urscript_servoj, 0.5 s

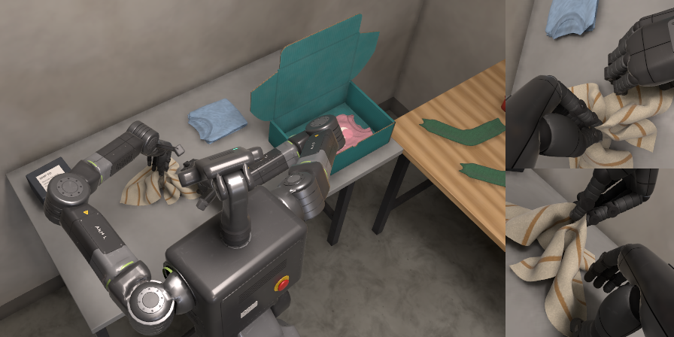R joints 58 58 -94 135 -8 -74 92, 412 -174 27, 37 3 -93, 92 6 38, 48, tips 15 16 125, 21 79 125, 4 79 125, -12 79 122, -27 81 109. L joints 101 3 -109 79 96 -51 17, 470 -106 90, -13 21 -97, -50 83 24, 0, tips 16 -41 125, 22 -52 126, 4 -47 126, -12 -47 122, -27 -49 109. Torso joints 284. Base. Camera -494 440 1560, 43 -42 -80, -66 -75 3
servoj([1.0040, 1.0055, -1.6343, 2.3511, -0.1342, -1.2949, 1.6025]) # right
rq_move(126) # right
set_thumb([0.015, 0.016, 0.125]) # right
set_index([0.021, 0.079, 0.125]) # right
set_middle([0.004, 0.079, 0.125]) # right
set_ring([-0.012, 0.079, 0.122]) # right
set_little([-0.027, 0.081, 0.109]) # right
servoj([1.7685, 0.0563, -1.9014, 1.3826, 1.6699, -0.8981, 0.2930]) # left
rq_move(255) # left
set_thumb([0.016, -0.041, 0.125]) # left
set_index([0.022, -0.052, 0.126]) # left
set_middle([0.004, -0.047, 0.126]) # left
set_ring([-0.012, -0.047, 0.122]) # left
set_little([-0.027, -0.049, 0.109]) # left
set_torso([0.284])
set_base([0.000, 0.000, 0.0000])

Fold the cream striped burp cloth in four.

servoj([0.9825, 1.0481, -1.6459, 2.3714, -0.1682, -1.2756, 1.6133]) # right
rq_move(108) # right
set_thumb([0.013, 0.009, 0.125]) # right
set_ring([-0.012, 0.080, 0.122]) # right
set_little([-0.027, 0.082, 0.109]) # right
servoj([1.6992, 0.0630, -1.9560, 1.3630, 1.5846, -0.7484, 0.3066]) # left
set_thumb([0.022, -0.086, 0.094]) # left
set_index([0.018, -0.023, 0.111]) # left
set_middle([0.005, -0.033, 0.117]) # left
set_little([-0.028, -0.049, 0.109]) # left
set_base([0.000, 0.000, -0.0001])
